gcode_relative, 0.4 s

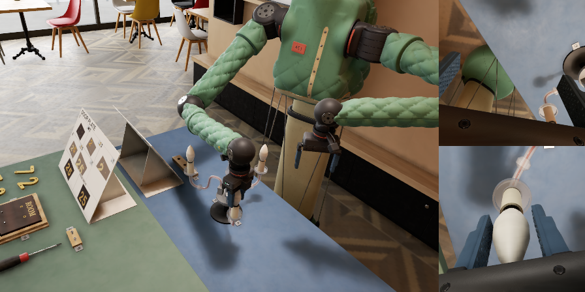R 762 69 233, -2 -1 -100, -99 13 1, 44. L 566 252 352, 0 0 -100, 49 -87 0, 110. Base. Camera 1525 493 1028, -69 -46 -55, -58 81 5

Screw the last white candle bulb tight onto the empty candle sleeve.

T1 G91 G1 X0.5 Y0.5 Z0.0 A0.5 B0.1 C22.7 S44.3
